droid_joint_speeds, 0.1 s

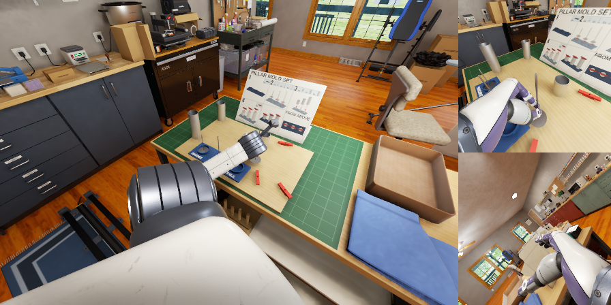R joints -9 23 43 120 -87 47 -145, 472 -401 316, 60 80 3, 78 -60 18, 96, tips 15 -12 123, 21 106 124, 4 106 125, -13 107 122, -28 104 102. L joints -14 36 21 124 0 -92 104, 423 535 111, 54 7 -84, 13 -99 0, 0, tips 15 -38 125, 17 -52 126, 7 -44 69, -10 -41 61, -21 -40 55. Torso joints 771. Base. Head 65 44. Camera 85 75 626, 30 66 -69, 91 -42 0

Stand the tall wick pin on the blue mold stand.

[0.01, 0.00, -0.01, -0.01, 0.00, 0.00, -0.01, 0.00, 0.000, 0.000, 0.000, 0.000, 0.000, 0.000, 0.000, 0.000, 0.000, 0.000, 0.000, 0.000, 0.000, 0.000, 0.000, -0.76, -0.19, 0.74, 0.45, 0.42, 0.36, -0.38, 1.00, 0.000, 0.000, 0.000, 0.000, 0.000, 0.000, 0.000, 0.000, 0.000, 0.000, 0.000, 0.000, 0.000, 0.000, 0.000, 0.000, 0.000, 0.000, 0.00, 0.00, 0.00]
